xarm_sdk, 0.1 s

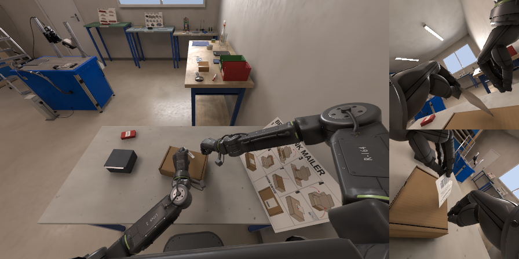R 485 -84 135, 9 10 -99, 69 71 14, 0, tips 12 36 104, 18 44 106, 4 41 105, -10 42 102, -23 44 92. L 468 7 177, 79 -15 -59, -61 -16 -78, 0, tips 11 -38 103, 17 -42 104, 3 -44 105, -10 -39 101, -23 -41 92. Base. Camera 132 -7 701, 67 -5 -74, -7 -100 0
right.set_servo_cartesian([485.0, -83.6, 135.1, 172.2, 0.0, 135.8])
right.set_gripper_position(0)
right.move_thumb(12.5, 35.8, 104.4)
right.move_index(18.2, 43.6, 105.8)
right.move_middle(3.6, 41.1, 105.0)
right.move_ring(-10.4, 42.3, 102.4)
right.move_little(-23.0, 43.9, 92.0)
left.set_servo_cartesian([467.6, 7.2, 177.0, -127.1, -12.4, -91.4])
left.set_gripper_position(0)
left.move_thumb(10.6, -37.7, 102.9)
left.move_index(16.8, -41.8, 104.4)
left.move_middle(2.8, -43.7, 105.2)
left.move_ring(-9.6, -39.5, 100.7)
left.move_little(-22.9, -41.0, 91.8)
base.move(0.0, 0.0, 0.0)

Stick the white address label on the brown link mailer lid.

right.set_servo_cartesian([485.1, -83.7, 135.1, 172.2, 0.0, 135.8])
right.move_thumb(12.7, 40.0, 102.8)
right.move_index(17.8, 40.3, 105.0)
right.move_middle(3.7, 39.9, 105.0)
right.move_ring(-10.4, 42.2, 102.4)
right.move_little(-23.0, 44.7, 91.9)
left.set_servo_cartesian([466.6, 7.0, 172.4, -128.6, -16.7, -85.5])
left.move_thumb(18.6, -51.7, 95.9)
left.move_index(16.0, -30.6, 99.0)
left.move_middle(3.4, -39.1, 103.1)
left.move_ring(-9.6, -39.6, 100.7)
left.move_little(-23.0, -41.0, 91.8)
